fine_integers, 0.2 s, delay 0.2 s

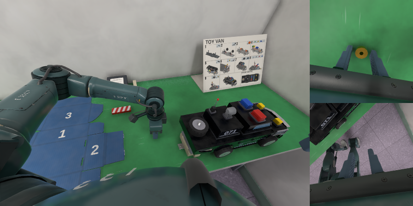R 301 -264 276, 1 0 -100, 3 -100 0, 31. L 397 103 18, 0 0 -100, 94 35 0, 41. Base. Head 16 46. Camera 107 22 513, 67 19 -72, 27 -96 0
30083,-26448,27559,31386,469,117,3058,39712,10309,1807,-17857,-25802,-28,4136,0,0,0,2721,7983

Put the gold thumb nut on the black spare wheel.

30083,-26450,27558,31387,468,117,3058,39692,10311,1791,-17854,-25808,-23,3536,2,-1,0,2699,7983
